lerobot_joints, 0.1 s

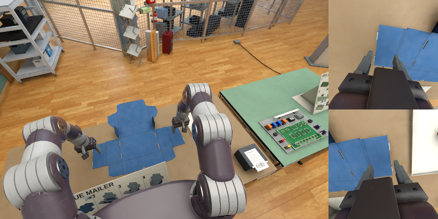R joints 12 62 23 70 9 25 -20, 499 -265 56, 0 7 -100, 0 -100 -7, 60. L joints 12 58 33 62 8 28 -19, 499 265 57, 0 -7 -100, 0 -100 7, 60. Torso joints 936. Base. Camera 17 -22 907, 61 -19 -77, -29 -96 0
{"right_j1.pos": 11.8, "right_j2.pos": 61.9, "right_j3.pos": 23.5, "right_j4.pos": 70.1, "right_j5.pos": 8.9, "right_j6.pos": 25.3, "right_j7.pos": -19.9, "right_grip.pos": 64, "left_j1.pos": 11.9, "left_j2.pos": 57.8, "left_j3.pos": 33.3, "left_j4.pos": 61.9, "left_j5.pos": 8.2, "left_j6.pos": 28.2, "left_j7.pos": -19.2, "left_grip.pos": 64, "t1.pos": 935.8, "forward.pos": 0.0, "left.pos": 0.0, "turn_left.pos": 0.0}

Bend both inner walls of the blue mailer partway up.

{"right_j1.pos": 11.8, "right_j2.pos": 68.0, "right_j3.pos": 23.3, "right_j4.pos": 65.7, "right_j5.pos": 9.1, "right_j6.pos": 23.6, "right_j7.pos": -20.1, "right_grip.pos": 64, "left_j1.pos": 11.9, "left_j2.pos": 64.4, "left_j3.pos": 32.5, "left_j4.pos": 57.4, "left_j5.pos": 8.1, "left_j6.pos": 26.8, "left_j7.pos": -19.1, "left_grip.pos": 64, "t1.pos": 935.9, "forward.pos": 0.1, "left.pos": 0.0, "turn_left.pos": 0.0}
